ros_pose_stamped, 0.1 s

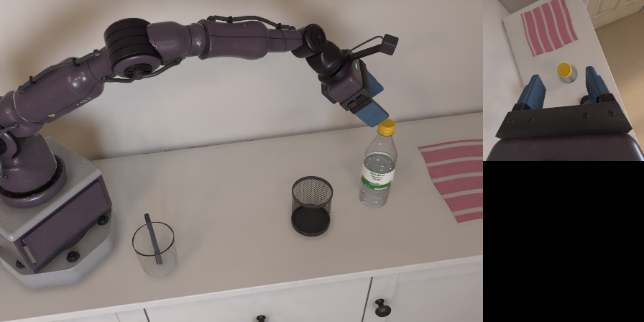R 454 464 1063, 58 38 -72, 55 -84 0, 70. Camera 740 -250 1646, -47 54 -70, 79 61 -5
pose: {position: {x: 0.4539, y: 0.4635, z: 1.0630}, orientation: {x: -0.888, y: -0.265, z: -0.359, w: 0.107}}
gripper: {position: 0.0697}

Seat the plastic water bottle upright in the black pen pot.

pose: {position: {x: 0.4597, y: 0.4671, z: 1.0505}, orientation: {x: -0.888, y: -0.265, z: -0.359, w: 0.107}}
gripper: {position: 0.0577}
